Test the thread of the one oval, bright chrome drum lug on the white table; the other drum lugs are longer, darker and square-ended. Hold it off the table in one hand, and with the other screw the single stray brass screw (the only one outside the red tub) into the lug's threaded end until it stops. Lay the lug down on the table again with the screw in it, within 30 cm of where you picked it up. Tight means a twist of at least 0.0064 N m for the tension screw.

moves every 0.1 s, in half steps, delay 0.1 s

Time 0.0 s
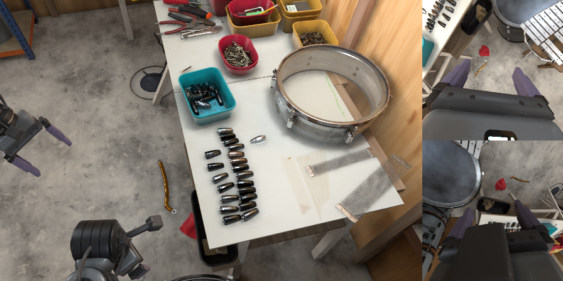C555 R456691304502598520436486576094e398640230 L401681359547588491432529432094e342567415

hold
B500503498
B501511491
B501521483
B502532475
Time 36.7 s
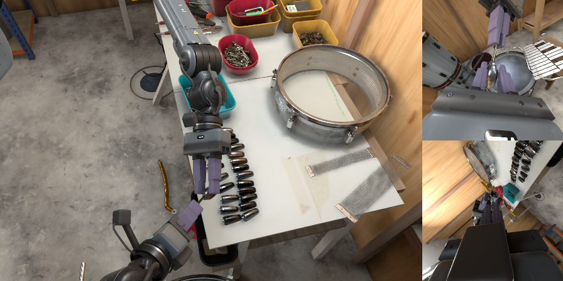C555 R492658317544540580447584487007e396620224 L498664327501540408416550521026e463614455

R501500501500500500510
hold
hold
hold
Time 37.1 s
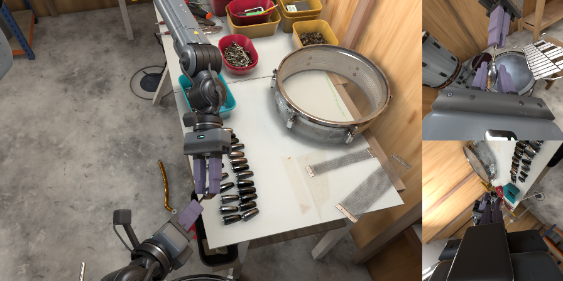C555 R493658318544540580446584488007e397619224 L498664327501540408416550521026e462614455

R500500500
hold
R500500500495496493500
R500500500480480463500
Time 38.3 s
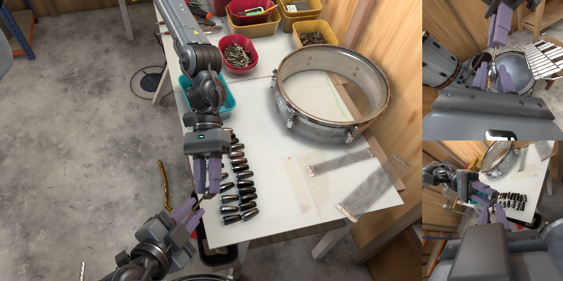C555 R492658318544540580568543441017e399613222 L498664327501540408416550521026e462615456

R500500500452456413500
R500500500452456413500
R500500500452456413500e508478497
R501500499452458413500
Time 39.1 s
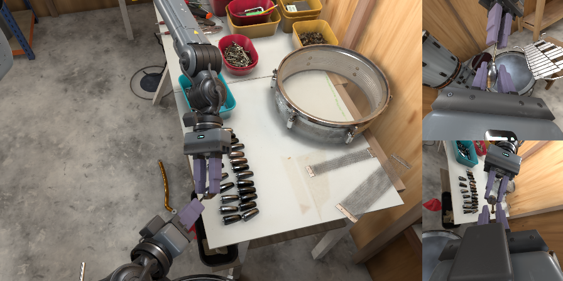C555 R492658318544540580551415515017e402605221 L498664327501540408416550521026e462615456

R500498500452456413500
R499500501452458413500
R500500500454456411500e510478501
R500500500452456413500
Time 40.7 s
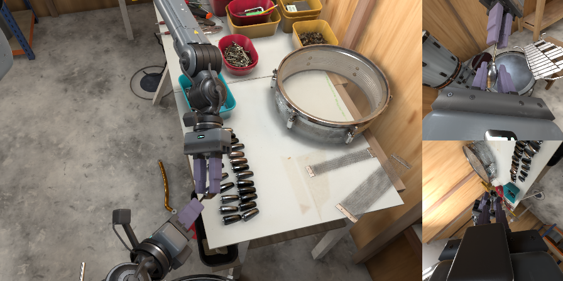C555 R492658318544540581447584487017e411587223 L498664327501540408416550521026e462614456

R500498500500500500497
hold
R500500500
hold
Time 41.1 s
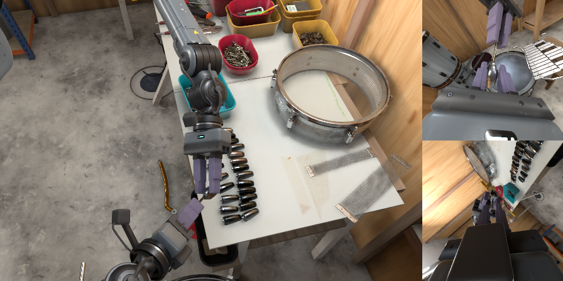C555 R492658318544540581447584487017e411587223 L498664327501540408416550521026e462614456

hold
R500500500500500500497
hold
R500500500500500500497
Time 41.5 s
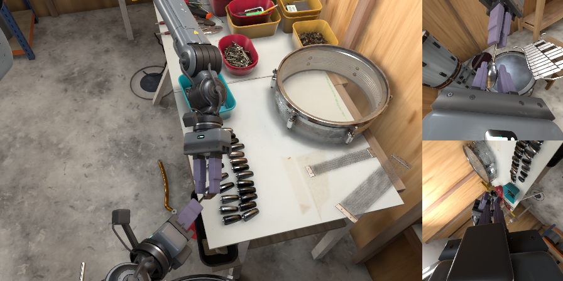C555 R492658318544540581447584487010e411587223 L498664327501540408416550521026e462614456

hold
hold
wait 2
R500500500520520537500
R500500500541538576500
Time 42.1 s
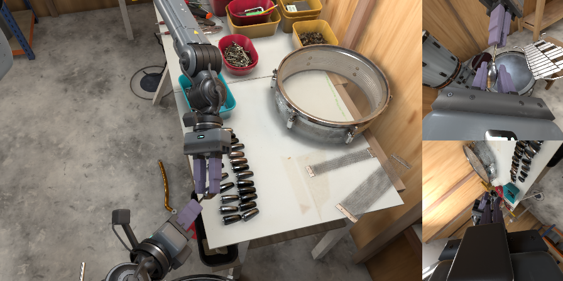C555 R492658318544540580443582490007e411587223 L498664327501540408416550521026e462614456

R500500500548542587500
R500500500548544587500e488518495
R500500500548544587500
R500502500548544587500
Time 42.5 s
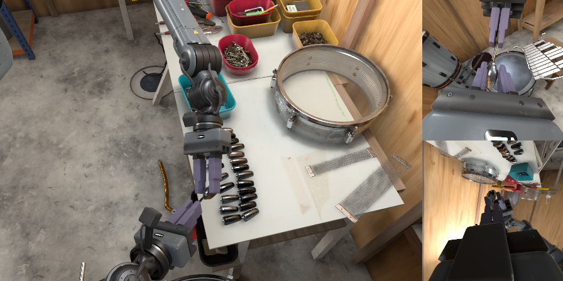C555 R492658318544540580410525537007e408592222 L498664327501540408416550521026e462614456

R499502499548544587500e490518496
R497500500548542587500
R499500501548542587500
R500500500548544587500
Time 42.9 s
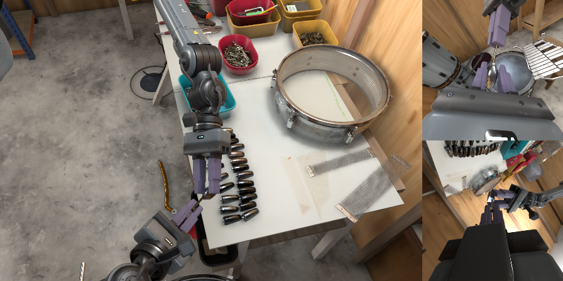C555 R492658318544540581436451559007e406596221 L498664327501540408416550521026e462615455

R500500500548544587500e494516500
R500500500548544587500
R500500500548544587500
R497500500548542587500
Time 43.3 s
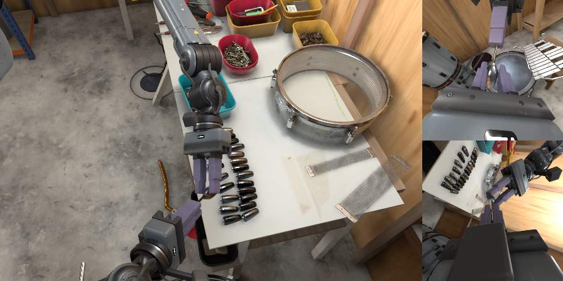C555 R492658318544540580504410543007e404600221 L498664327501540408416550521026e462614456

R499500501548542587500
R500500500548544587500e494512500
R500500500548544587500
R499498499548542587500
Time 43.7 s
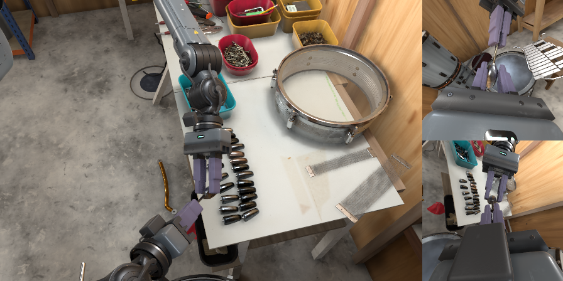C555 R492658318544540580569428498007e402605221 L498664327501540408416550521026e462615456

R500498500548544587500
R501500499548544587500
R500500500548542587500e494516503
R500498500548544587500
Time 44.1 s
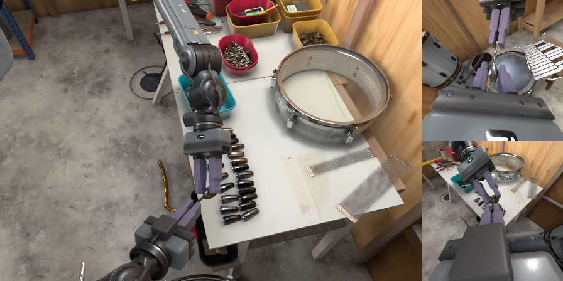C555 R492658318544540580589494455007e400609221 L498664327501540408416550521026e462615456

R501498499548544587500
R501500499548544587500e494514503
R501500499548544587500
R501498499548544587500
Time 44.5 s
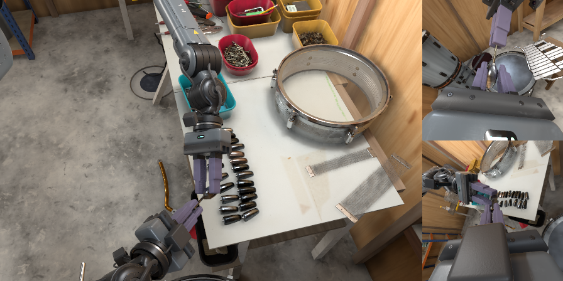C555 R492658318544540580550564441007e399613222 L498664327501540408416550521026e462615456

R499500499548544587500
R500500500549544586500e494514503
R500500500548544587500
R500498497545540582509
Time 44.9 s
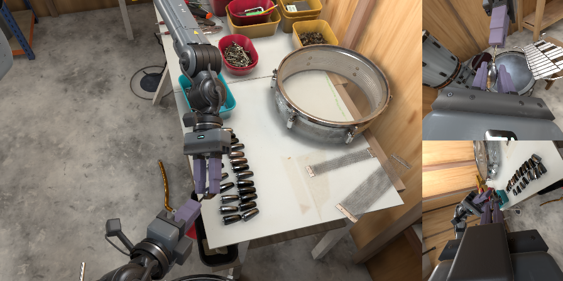C555 R492658318544540580478591466007e397617223 L498664327501540408416550521026e462615455

R501500499528524550500
R500500500509508517500
hold
hold
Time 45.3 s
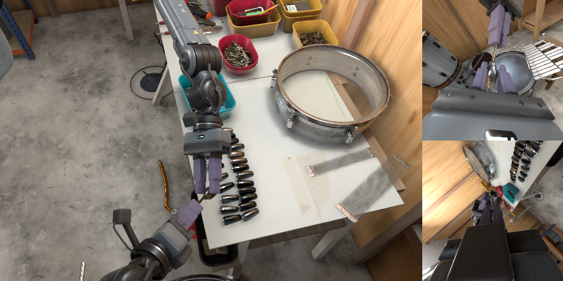C555 R492658318544540580446583487013e397619224 L498664327501540408416550521026e462615456

hold
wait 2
R500500500480482463500
R500500500460462425500
R500500500452456413500e507478493
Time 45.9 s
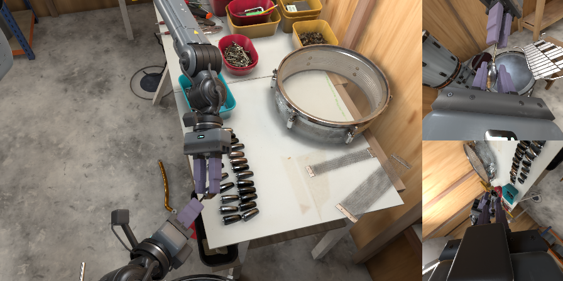C555 R492658318544540580458588479016e397619224 L498664327501540408416550521026e462615456

R500500500452458413500
R500500500452458413500
R500500500452456413500e508478494
R500500500452456413500
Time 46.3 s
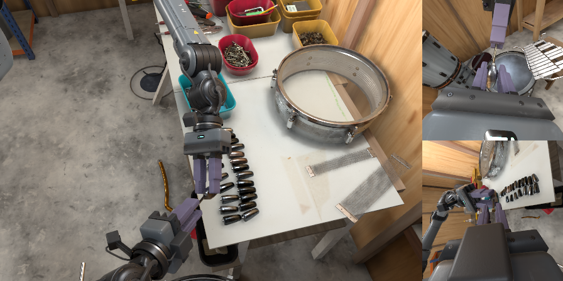C555 R492658318544540580530577444016e398615223 L498664327501540408416550521026e462615456

R500500497452456413500
R499500499452456413500
R500500500452456413500e508478497
R500500500452456413500
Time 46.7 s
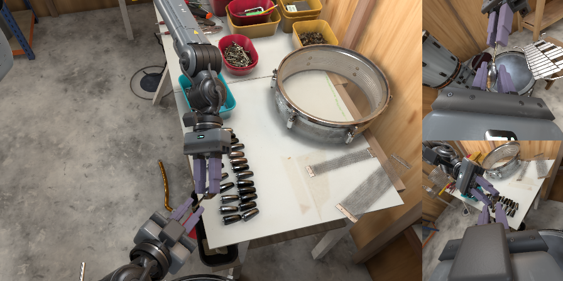C555 R492658318544540581586506450016e400609221 L498664327501540408416550521026e462615456

R500500500452458413500
R500502500452458413500
R500500500452456413500e510478498
R500498500452456413500
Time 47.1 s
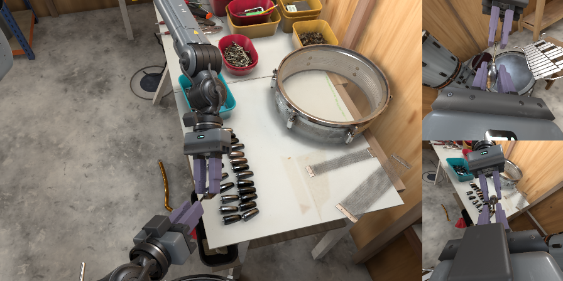C555 R492658318544540580581443484016e401607221 L498664327501540408416550521026e462615456

R501498501452456413500
R499502501452456413500
R500500500452456413500
R500500500454458414500e508478500
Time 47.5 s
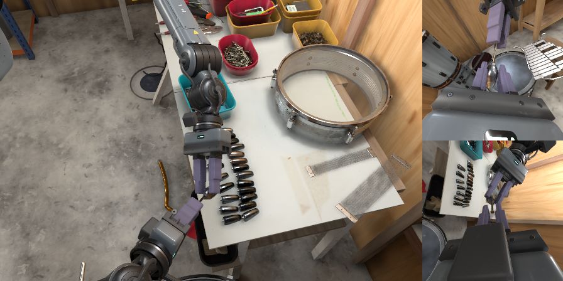C555 R492658318544540580525409532016e403602221 L498664327501540408416550521026e462615456

R500498500452456413500
R500500500452456413500
R500500500452456413500
R500500500452456413500e511478502
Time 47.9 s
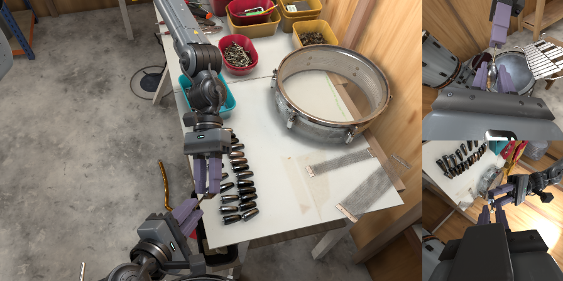C555 R492658318544540580453434559016e405598221 L498664327501540408416550521026e462615456

R500500500452456413500
R500500500452456413500
R500500500454456414500e510480504
R500500500452456413500
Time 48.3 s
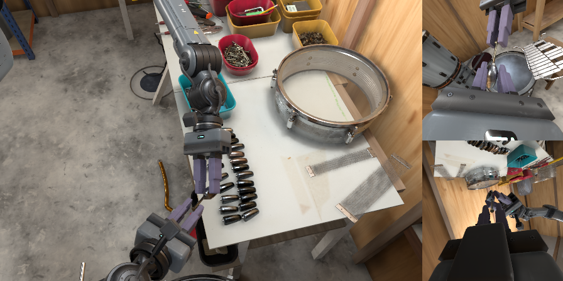C555 R492658318544541580411503546016e407594221 L498664327501540408416550521026e462615456

R500500500454456411500
R500500500452456413500e513480507
R500500500455460418500
R500500500472476450500
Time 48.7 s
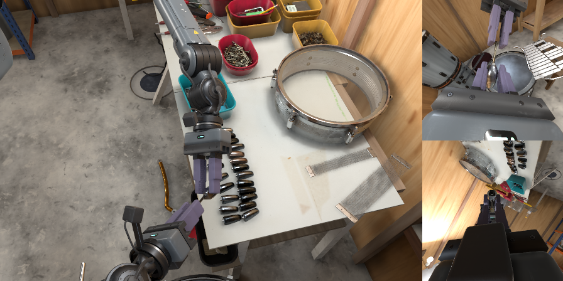C555 R492658318544540580429570503016e410589223 L498664327501540408416550521026e462614455

R500500500492492485500
R500500500
R500500500500500500484
hold
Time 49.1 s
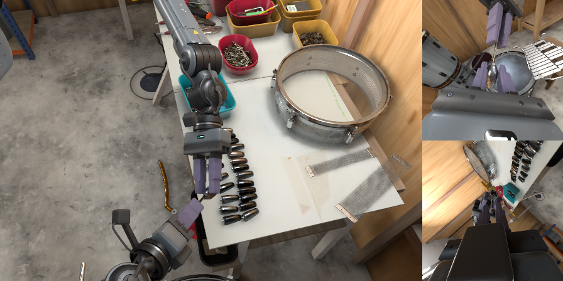C555 R492658318544540581447584487016e410588223 L498664327501540408416550521026e462614456

hold
hold
hold
hold
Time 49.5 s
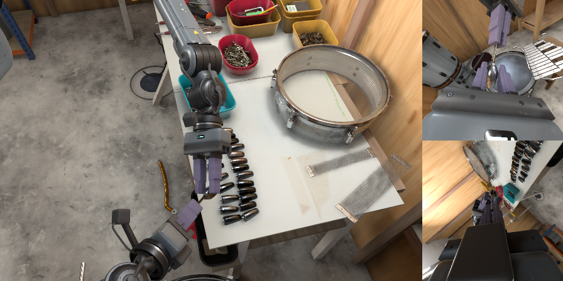C555 R492658318544540580447584487007e410588223 L498664327501540408416550521026e462614456

hold
hold
L500500500500500500510
L500500500500500500506
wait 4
L501502501
L503506500
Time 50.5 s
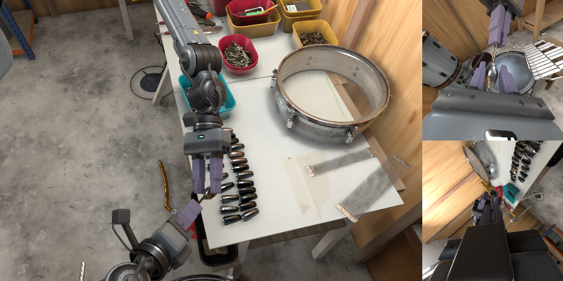C555 R492658318544540580447584487007e410588223 L498664327501540408416550521032e462614455

L504508498
L504506498
L501504499
L500502500
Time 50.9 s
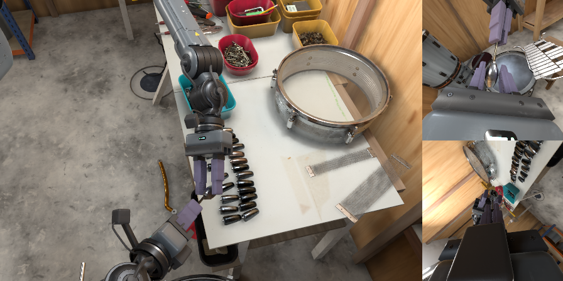C555 R492658318544540580447584487007e410588223 L499665327501540408416550521032e463615455

hold
L501500501500500500468
hold
hold
hold
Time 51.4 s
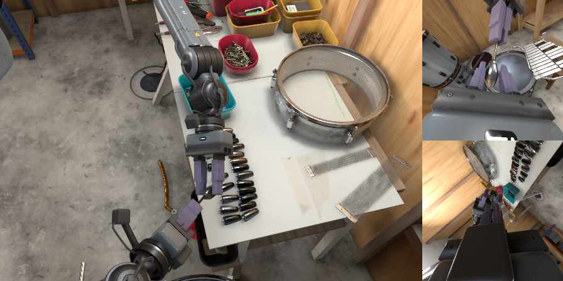C555 R492658318544540580447584487007e410588223 L499666327501540408416550521032e463615455

hold
hold
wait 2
R500500500520518537508e499502499
R500500500540538575500
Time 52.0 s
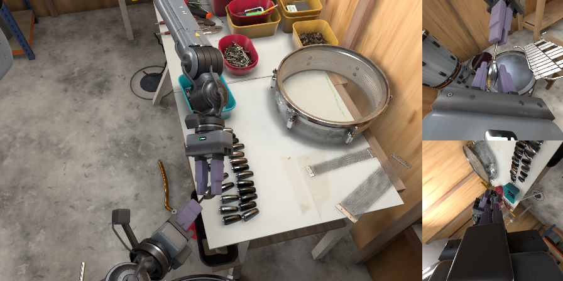C555 R492658318544540580443582490007e410588223 L499666327501540408416550521027e463615455

R500500500548544587500
R499500501548544587500
R499502501548542587500
R500500500548542587500e491518498
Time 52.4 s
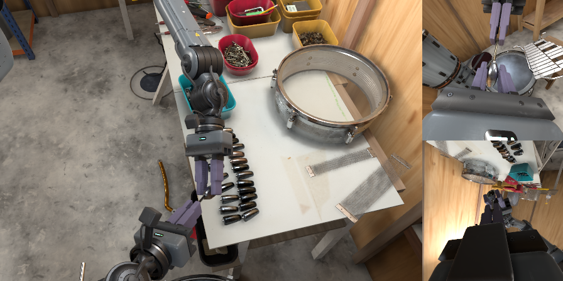C555 R492658318544541580410525537007e408592222 L499666327501540408416550521027e463615455

R500500500548544587500
R500500500548544587500
R497502500548544587500e493518499
R499502501548544587500
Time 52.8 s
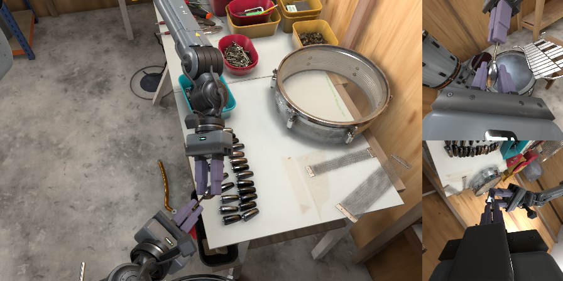C555 R492658318544540580436451559007e406597221 L499666327500540408416550522027e463615455

R499500501548542587500
R499500501548542587500
R499500501548544587500e494514500
R499500501548544587500
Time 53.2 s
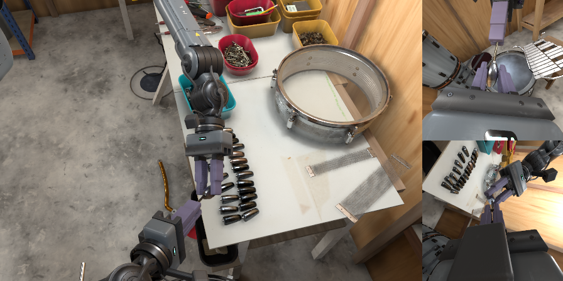C555 R492658318544540580504410543007e404601221 L499666327500540408416550522027e463615455

R499500501548542587500
R499502501548542587500
R499500501548544587500
R499500501548544587500e492516500
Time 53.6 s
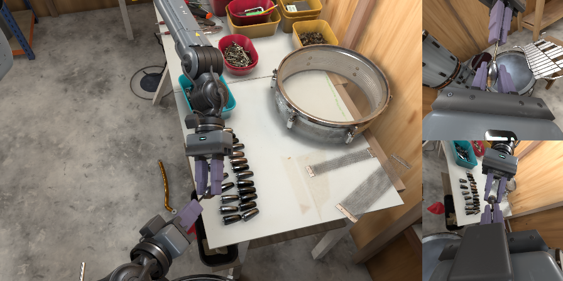C555 R492658318544540580569428498007e402605221 L499666327500540408416550522027e463615455

R500500500548542587500
R500500500548542587500
R500500500548544587500e494516503
R500500500548544587500
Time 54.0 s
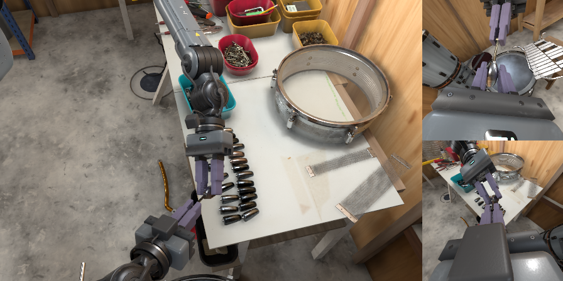C555 R492658318544540580589494455007e400609221 L499666327501540408416550521027e463615455

R500500500548544587500
R500500500549544588500
R500500500548542587500e494514503
R500500500548542587500
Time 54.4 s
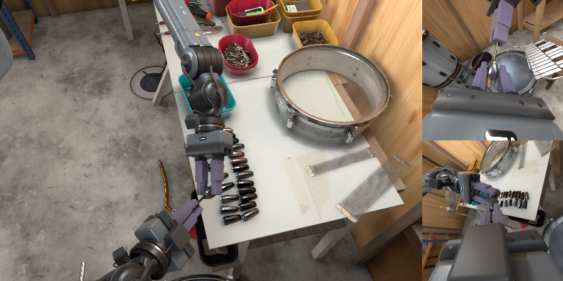C555 R492658318544540580549564441007e398613222 L499666327501540408416550521027e463615455

R501500499548544587500
R500500500548544587500e493518505
R500500500548544587500
R501500499543540580510
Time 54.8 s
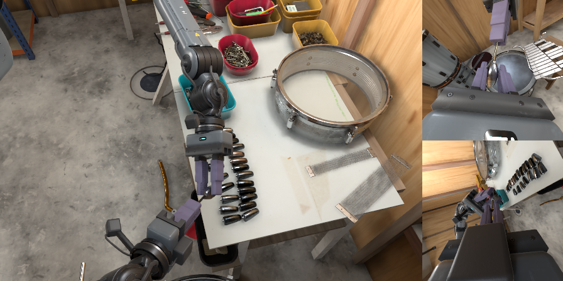C555 R492658318544540581477591466007e397617223 L499666327501540408416550521027e463615455

R500500500528526550509
R500500500
hold
R500500500500500500500 L500500500
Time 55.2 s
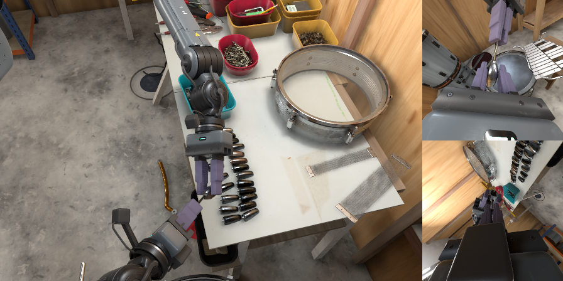C555 R492658318544540580447584487014e396620224 L499666327501540408416550521027e463615455

hold
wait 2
R500500500480480463500e507484495
R500500500460462425500
R501500499452458413500
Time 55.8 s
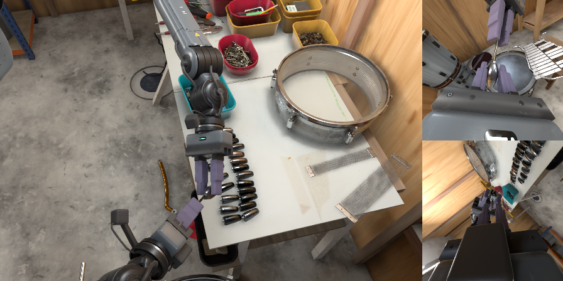C555 R492658318544540581458588479016e397619224 L499666327501540408416550521027e463615455

R500500500452456413500
R500500500452456413500e508478494
R500500500452458413500
R500500500452456413500
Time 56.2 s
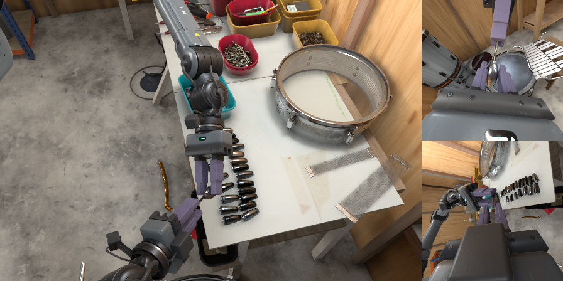C555 R492658318544540581530578445016e398614223 L499666327501540408416550521027e463615455

R500500500452456413500
R500500500452456413500e507480495
R500500500452458413500
R500500500452458413500
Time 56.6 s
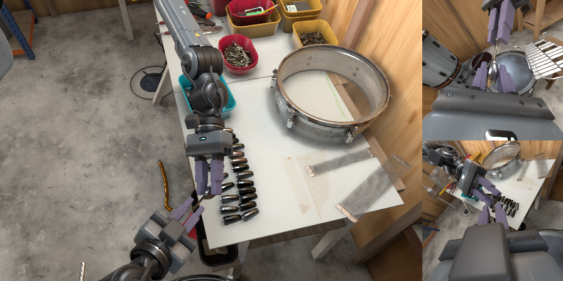C555 R492658318543540581583516447016e400611222 L499666327501540408416550521027e463615455

R500500500452456413500e510478498
R500500500452456413500
R500500500452456413500
R499500501452456413500
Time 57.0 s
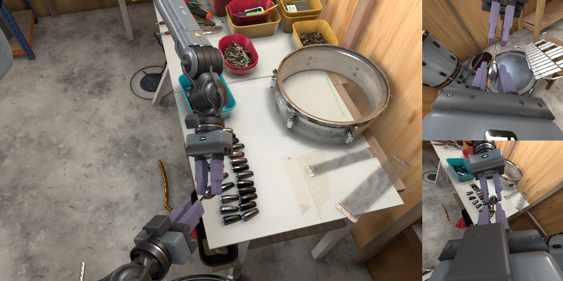C555 R492658318544540581581444484016e401606221 L499666327501540408416550521027e463615455

R500498500452458413500e510476498
R500500500452456413500
R500500500452456413500
R500500500452456413500
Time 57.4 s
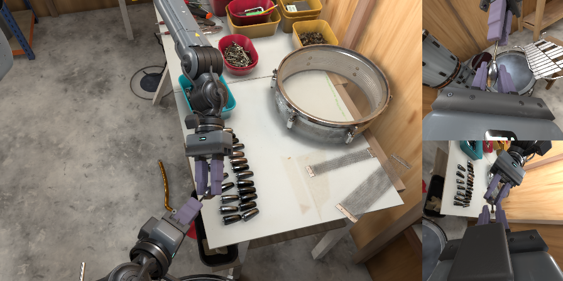C555 R492658318544540580525409532016e403602221 L499666327501540408416550521027e463615455

R500500500452456413500
R501500501454456411500e511480502
R500500500452456413500
R500500500452458413500
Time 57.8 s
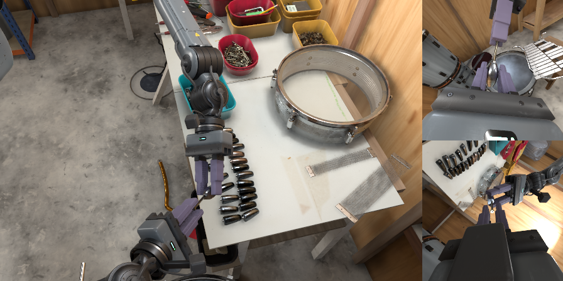C555 R492658318544540581452434558016e405598221 L499666327501540408416550521027e463615455

R500500500452456413500
R500500500452456413500e514476505
R500500500454456414500
R500500500454456414500
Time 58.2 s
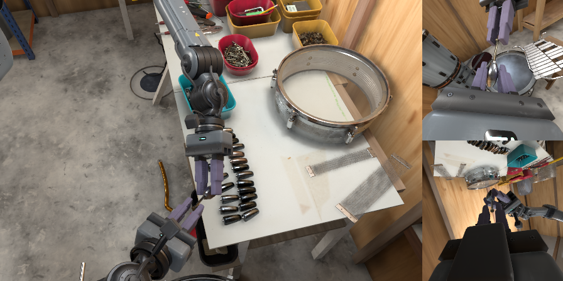C555 R492658318544540580412504546016e407593222 L499666327501540408416550521027e463615455

R500500500452456413500
R500500500452458413500
R500500500455460418500
R500500500472474450500e512486508
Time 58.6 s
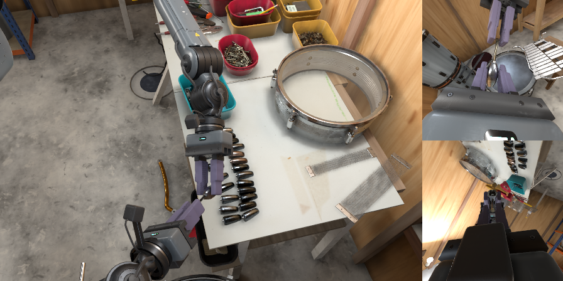C555 R492658318544540580434575498016e410588223 L499666327501540408416550521027e463615455

R500498500491492483500
hold
R500502500500500500497
R500500500
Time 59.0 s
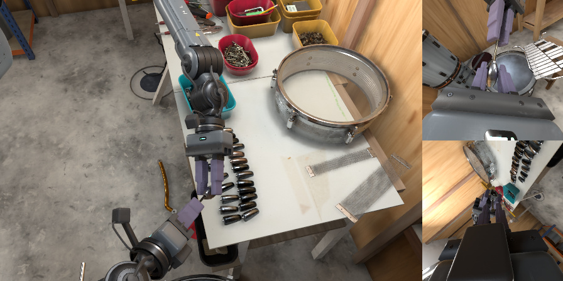C555 R492658318544540580447584487016e411587223 L499666327501540408416550521027e463615455

hold
hold
R500500500501500501497
hold
